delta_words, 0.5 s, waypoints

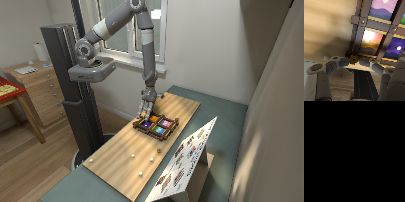R -8 666 921, 0 100 0, -41 0 -91, 24, tips 0 -24 158, 30 125 157, 0 23 160, -30 125 156. Base. Camera 729, 0 54 84, 100 -1 0

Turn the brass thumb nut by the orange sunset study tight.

R right 0 ccw 63 open 1t500499500i500500500m500500500r500500500 B500500500
